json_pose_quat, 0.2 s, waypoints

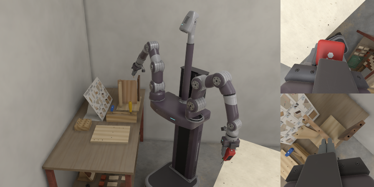R -48 -621 1109, 8 -49 -87, -99 -14 -1, 6. L 89 480 943, 0 0 -100, 77 -64 0, 46. Base. Camera 1192 934 1908, -58 -68 -45, -76 65 0
{"right": {"position": [-0.048, -0.621, 1.109], "rotation": [0.166, 0.730, -0.633, 0.197], "gripper": 0.006}, "left": {"position": [0.089, 0.480, 0.943], "rotation": [0.001, 0.905, 0.426, 0.002], "gripper": 0.046}, "base": [0.000, 0.000, 0.000]}

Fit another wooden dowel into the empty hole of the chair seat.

{"right": {"position": [-0.056, -0.621, 1.101], "rotation": [0.169, 0.727, -0.637, 0.193], "gripper": 0.000}, "left": {"position": [0.089, 0.480, 0.944], "rotation": [0.000, 0.905, 0.426, 0.002], "gripper": 0.036}}
